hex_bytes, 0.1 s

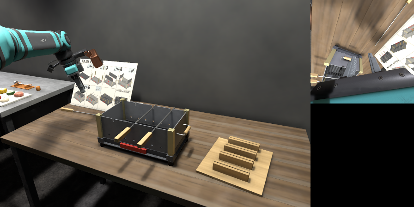R -346 331 963, 28 96 11, -32 -2 95, 35. Base. Camera 546, -1 39 92, 100 2 0

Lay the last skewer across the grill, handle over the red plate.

88C8FF81383A8048BAAE8800800800
